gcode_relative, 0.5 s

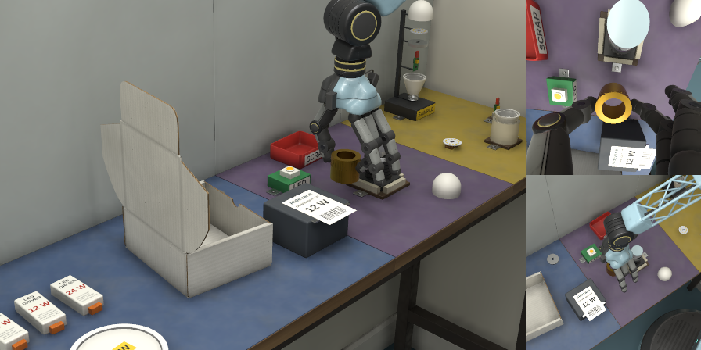R 577 29 100, -1 0 -100, -94 33 1, 52, tips 0 -39 176, 30 95 176, 0 37 178, -30 99 175. Camera 198 1558 820, 31 -85 -44, -94 -35 1

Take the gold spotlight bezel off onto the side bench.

G91 G1 X2.6 Y5.8 Z-49.4 A-0.4 B-0.1 C-17.1 S36.9
M100 (index) 0.0 1.6 -1.1
M100 (middle) 0.0 1.1 0.1
M100 (ring) 0.0 -2.7 1.7
